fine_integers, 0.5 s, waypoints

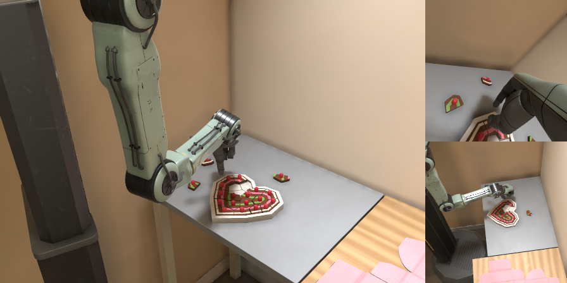R 413 316 871, 0 -1 -100, 44 90 -1, 9, tips 19 36 148, 21 76 150, 8 52 89, -13 49 80. Camera -115 -803 1719, 35 78 -52, 90 -43 -4
41274,31595,87051,7073,30607,-176,941,1931,3593,14848,2061,7646,15012,780,5242,8920,-1325,4860,7989

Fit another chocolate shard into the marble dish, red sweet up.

42696,44428,85764,13194,28471,2,967,1933,3603,14848,2051,7563,15010,774,5251,8940,-1324,4860,8002
